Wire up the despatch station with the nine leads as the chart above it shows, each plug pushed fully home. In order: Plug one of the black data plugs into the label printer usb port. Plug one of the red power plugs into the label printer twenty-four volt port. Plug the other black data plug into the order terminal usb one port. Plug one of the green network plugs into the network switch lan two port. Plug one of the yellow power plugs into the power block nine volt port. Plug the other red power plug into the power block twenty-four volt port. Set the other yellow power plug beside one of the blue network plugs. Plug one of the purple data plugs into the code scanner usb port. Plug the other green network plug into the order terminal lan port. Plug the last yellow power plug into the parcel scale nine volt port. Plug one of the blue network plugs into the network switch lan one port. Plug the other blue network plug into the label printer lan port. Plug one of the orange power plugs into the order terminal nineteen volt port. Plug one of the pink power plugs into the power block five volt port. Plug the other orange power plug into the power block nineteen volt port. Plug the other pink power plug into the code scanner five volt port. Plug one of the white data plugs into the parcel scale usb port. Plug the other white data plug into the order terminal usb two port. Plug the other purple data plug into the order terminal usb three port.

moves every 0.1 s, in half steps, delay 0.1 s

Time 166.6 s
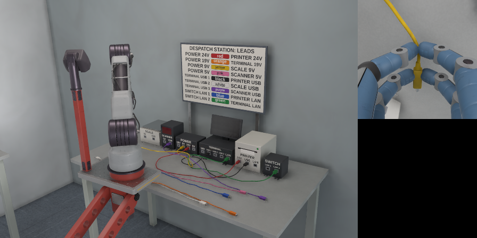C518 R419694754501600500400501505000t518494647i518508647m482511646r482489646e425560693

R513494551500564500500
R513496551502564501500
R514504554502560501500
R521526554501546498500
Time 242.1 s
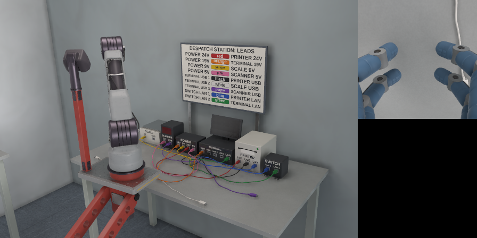C518 R402694720501600500425501434044t519470646i518530647m482530647r482470647e413549677

R429528465499472502500
R454518478499484502500
R480510491
hold
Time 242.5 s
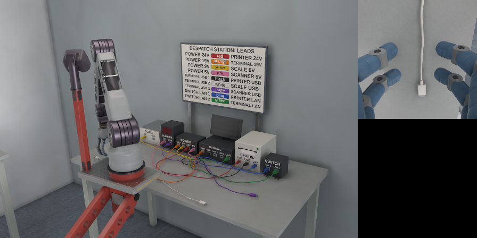C518 R389699714500600500437500422044t519470646i518530647m482530647r482470647e405551677

R500500500502500501500
hold
hold
R488506511t500501500i500498500m500498500r500502500
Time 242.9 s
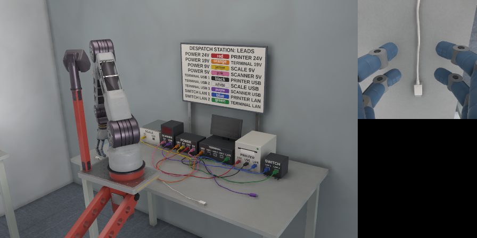C518 R389699713500600500438500422044t519470646i518530647m482530647r482470647e405551677

R472512522t500505500i500495500m500495500r500505500
R454522538i500495500m500495500
R439530548t500505500i500495500m500495500r500505500
R446540543498498499500t500505500i500495500m500495500r500505500
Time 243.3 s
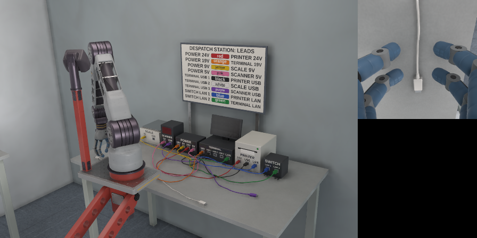C518 R382703719500600500437500422035t519475646i518525647m482525647r482475647e399557682

R464544526t500502499i500496499m500496499r500504499
R485540514t500510497i500485495m500485495r500514495
R494530505t500501500i500498500m500498500r500502500
R500516500t500507498i500489497m500489497r500511497
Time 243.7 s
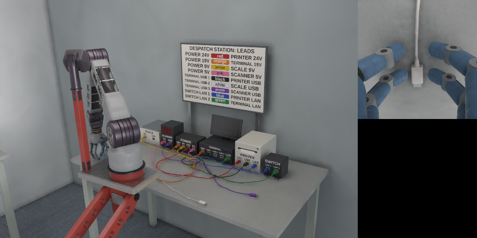C518 R375711724501600499438500421017t519482645i518515644m482515644r482484644e394564688

Rt500496502i500506503m500507503r500494503
Ri500506502r500493502
Rt500496502m500508502r500492502
Rt500501500i500499500m500501501r500499501
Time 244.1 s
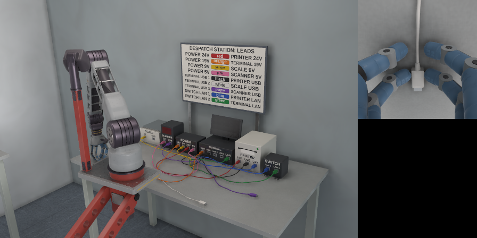C518 R375712724500600500438500421021t519480646i518517646m482517646r482482646e394565688

R500506500t500505500i500496500m500496500r500503500
R500508500r500504500
Rt500504500i500496500m500496500r500504500
Rt500504500i500496500m500496500r500504500
